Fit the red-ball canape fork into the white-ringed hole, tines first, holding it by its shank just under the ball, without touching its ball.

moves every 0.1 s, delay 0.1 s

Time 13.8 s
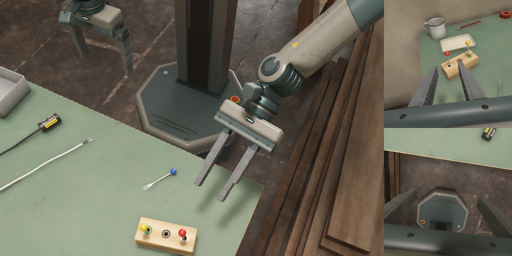C555 R444660413500600500411500545128e373598458 L508658322449552431420500560044e599568403

hold
hold
hold
hold
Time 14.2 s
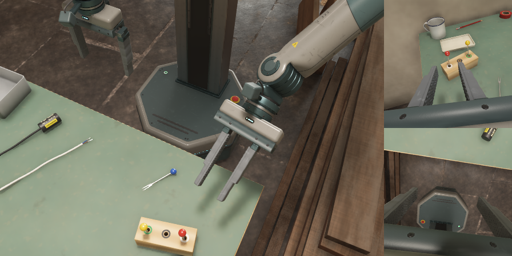C555 R444660413500600500411500545128e373598458 L508657322449552431420500560044e599568403

hold
hold
hold
hold
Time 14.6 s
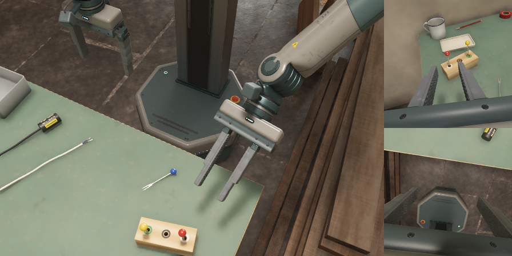C555 R444660413500600500411500545128e373598458 L508658322449552431420500560044e599568403

done
